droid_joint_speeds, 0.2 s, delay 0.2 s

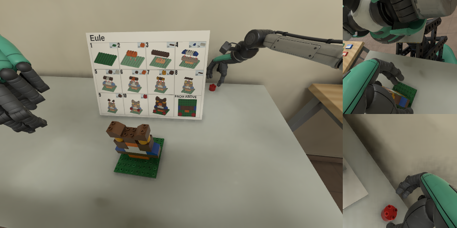R joints 113 26 -102 55 107 -47 -1, 747 -105 54, -5 11 -99, 88 48 1, 57, tips 15 11 124, 24 82 125, 6 82 125, -9 40 66, -21 39 59. L joints 123 84 -78 114 144 -113 -80, 340 299 223, 0 -1 -100, 64 77 0, 54, tips 15 -12 124, 24 -81 125, 6 -81 125, -10 -40 66, -21 -39 60. Torso joints 116. Base. Head 8 30. Camera 221 13 382, 66 12 -74, 13 -99 -4

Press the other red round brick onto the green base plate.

[-0.14, -0.03, 0.06, -0.09, 0.01, 0.02, -0.24, 0.55, 0.000, 0.045, 0.000, -0.005, -0.046, 0.000, 0.000, -0.041, 0.000, 0.000, 0.000, 0.000, 0.000, 0.000, 0.000, 0.00, -0.01, 0.00, 0.00, 0.00, 0.00, 0.00, 0.44, 0.000, 0.000, 0.000, 0.000, 0.000, 0.000, 0.000, 0.000, 0.000, 0.000, 0.000, 0.000, 0.000, 0.000, 0.000, 0.000, 0.000, 0.000, 0.00, 0.00, 0.00]
